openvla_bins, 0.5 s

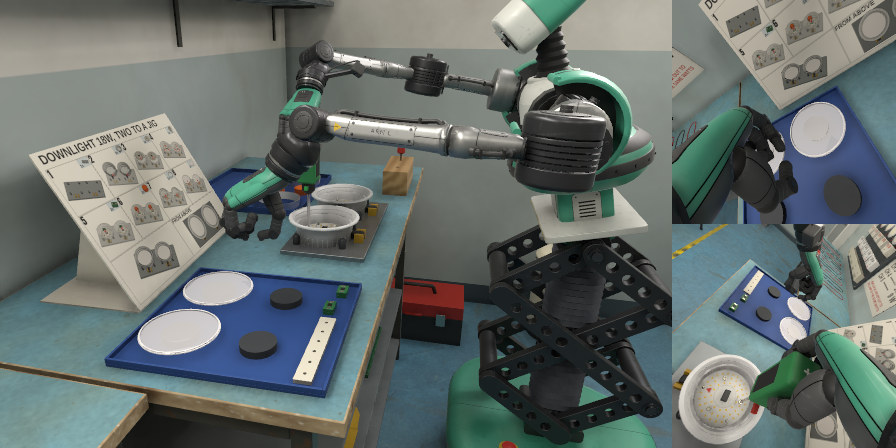R -57 -147 1073, 2 94 33, -30 32 -90, 36, tips 14 22 124, 21 72 125, 4 74 126, -12 63 121, -27 68 109. L -134 30 822, 0 93 36, 100 2 -6, 4, tips 17 -33 106, 18 -61 108, 7 -43 74, -10 -40 66, -21 -39 60. Base. Camera 1229, 0 -93 -36

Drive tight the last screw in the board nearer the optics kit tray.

128 128 127 128 155 138 54 128 128 128 128 128 128 128 128 128 128 128 128 128 128 128 128 128 128 128 128 128 11 128 128 128 128 128 128 128 128 128 128 128 128 128 128 128 128 128 128
